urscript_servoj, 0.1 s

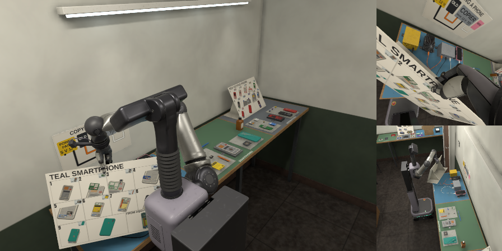R joints 143 18 72 98 -54 -92 111, 386 45 357, -28 25 -93, 71 -60 -38, 0, tips 12 33 104, 20 42 105, 4 44 104, -9 36 47. Torso joints 812. Base. Camera -408 384 917, 63 -64 -44, -73 -68 -5
servoj([2.5017, 0.3103, 1.2606, 1.7035, -0.9455, -1.6087, 1.9293])
rq_move(255)
set_thumb([0.012, 0.033, 0.104])
set_index([0.020, 0.042, 0.105])
set_middle([0.004, 0.044, 0.104])
set_ring([-0.009, 0.036, 0.047])
set_torso([0.812])
set_base([0.000, 0.000, 0.0000])

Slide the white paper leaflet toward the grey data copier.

servoj([2.5024, 0.5056, 1.2539, 1.8072, -1.0168, -1.6188, 1.7112])
set_thumb([0.018, 0.066, 0.084])
set_index([0.014, 0.023, 0.096])
set_middle([0.004, 0.031, 0.097])
set_ring([-0.009, 0.037, 0.047])
set_base([0.000, 0.000, -0.0001])
